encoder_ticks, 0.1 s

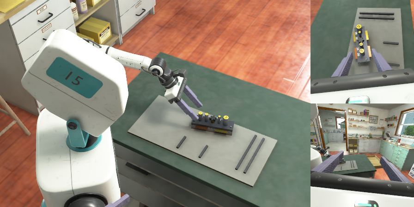R joints -4 52 112 142 -41 94 23, 191 -297 466, 84 54 -7, 53 -84 -8, 128. L joints 53 87 -66 110 -92 41 -6, 504 378 94, 55 -29 -79, -46 -89 0, 66. Torso joints 347. Base. Camera 161 -837 1363, 10 71 -70, 98 -19 -5
2000,2638,3327,3662,1583,3113,2312,128,2655,3033,1302,3297,999,2517,1977,66,347,0,0,2048

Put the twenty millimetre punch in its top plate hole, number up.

2000,2638,3327,3662,1583,3113,2312,128,2678,3089,1334,3332,1058,2561,1955,103,347,0,0,2048
